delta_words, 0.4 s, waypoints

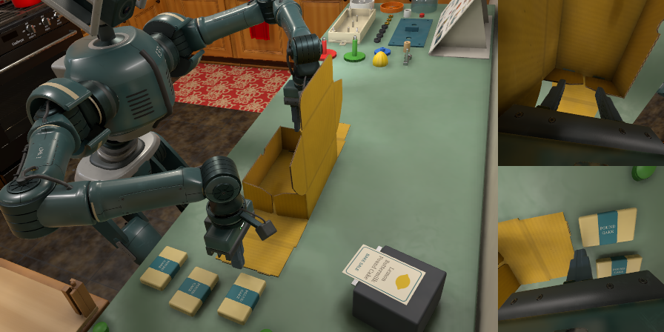R -101 637 534, 0 100 1, -40 0 -92, 0. L 84 590 908, 1 100 -2, -91 2 41, 57. Base. Camera 675, -8 61 79, 99 12 0

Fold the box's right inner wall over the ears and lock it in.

R left 5 down 28 away 5 tipaway 0 L left 2 down 10 away 1 tipaway 1 tipleft 1 open 1 B500500500
